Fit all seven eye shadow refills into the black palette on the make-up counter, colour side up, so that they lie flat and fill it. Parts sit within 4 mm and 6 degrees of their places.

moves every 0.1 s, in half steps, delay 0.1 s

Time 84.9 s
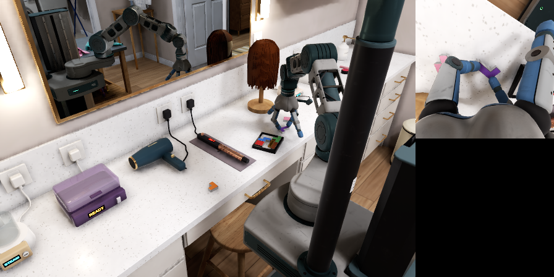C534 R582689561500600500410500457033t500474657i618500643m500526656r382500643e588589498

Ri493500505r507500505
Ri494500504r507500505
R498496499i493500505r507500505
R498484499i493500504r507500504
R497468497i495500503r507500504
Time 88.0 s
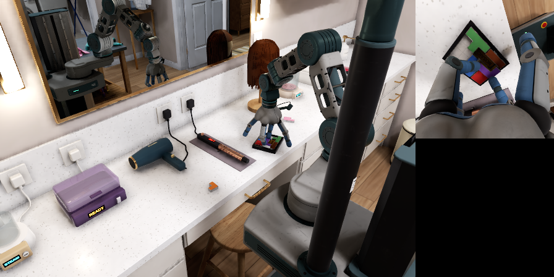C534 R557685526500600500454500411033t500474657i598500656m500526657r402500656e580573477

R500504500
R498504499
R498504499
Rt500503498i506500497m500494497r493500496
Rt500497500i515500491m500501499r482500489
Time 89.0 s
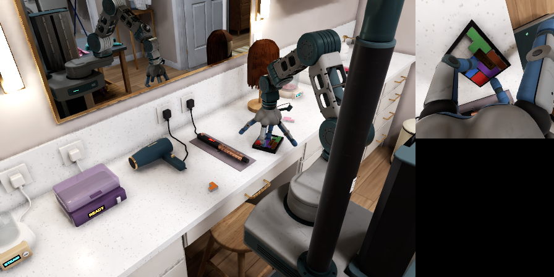C534 R556686526500600501455501411046t500467657i622500640m500532657r383500644e580573477

hold
hold
hold
hold
R498488499
R500476496t500505500m500494499
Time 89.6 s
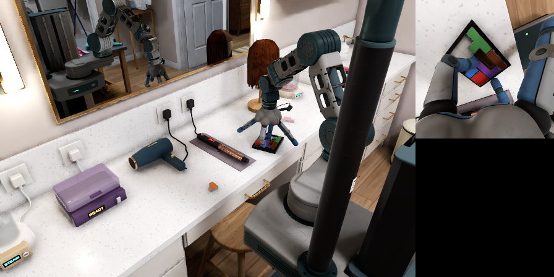C534 R556686526500600501455501411047t500467657i624500638m500533658r376500638e580573477

R499470482500508500500t500510500
R499470464498518499500t500507500m500494500
R491468441498530499500t500505500m500495500
R482468424500540500500t500502500m500496500
R471472414500552500500t500502499m500497499
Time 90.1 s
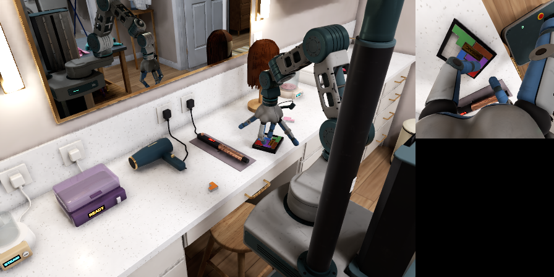C534 R555678517500600500441501419032t500475657i624500638m500526657r376500638e582568469

R461476412499560502500t500505498i496500504m500493497r502500502
R453482415497564501500t500501499i500500501m500498499r501500500
R447488419497566501500t500503499i497500502m500494498r502500502
R442494423498568499500t500504498i496500504m500492497r505500504
R441496427498570499500t500505498i493500506m500491497r507500506
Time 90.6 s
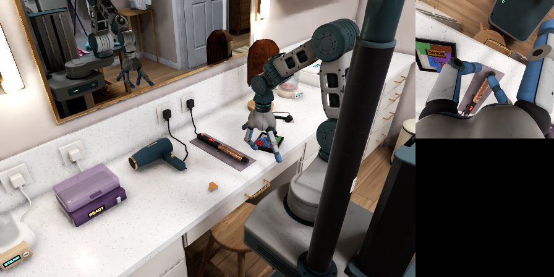C534 R544673495500600501407500463022t500479656i622500640m500520655r377500639e583562455

R437498430497570501500t500504498i493500505r507500506
R437502432497570501500t500495503i505500495m500508504r495500496
R432506436497570501500
R430508437499570502500m500509504e461510498
R423512441499568502500
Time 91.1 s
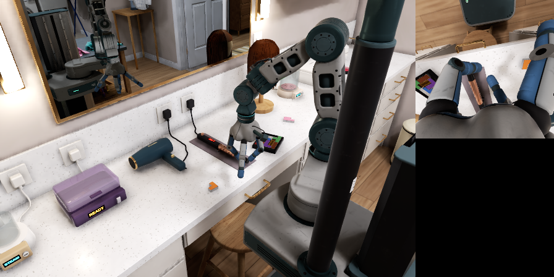C534 R527673477500600500403500526024t500478657i622500640m500521657r378500640e577561452

R422518445499564502500
R417524456497558501500
R421528466498550499500
R433528478500540500500
R445526486501528503500
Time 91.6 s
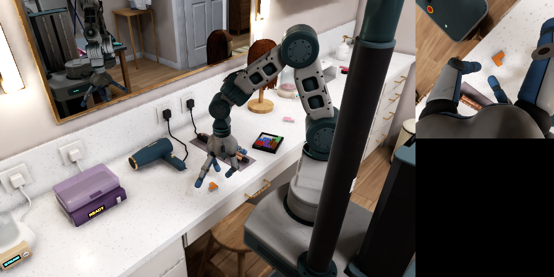C534 R506679465501600500430501571027t500477657i624500638m500523657r376500638e560564453

R461518493499516502500
R477512498499510502500
R491506500
hold
R500498500
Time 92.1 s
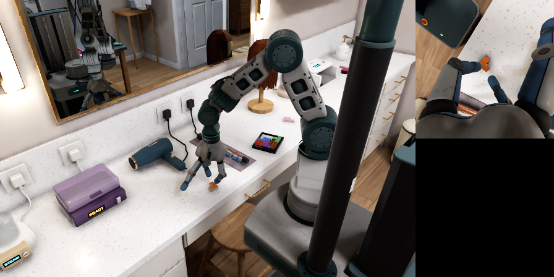C534 R499683463500600500439500579027t500477657i624500638m500523657r376500638e550568454

hold
hold
R500506500
R503514499
R503524499
R503530499500502500500t500505500m500495500
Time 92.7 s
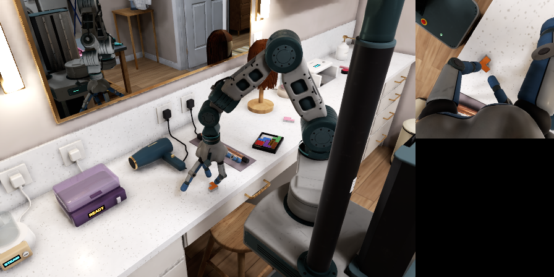C534 R499684463500600500439500579027t500477657i624500638m500523657r376500638e549568454

R502526501
R502516501t500505500m500495500
R500508500t500501499m500498499
Rt500504498i499500501m500493497r502500501
R500504500t500507497i496500504m500488495r505500505
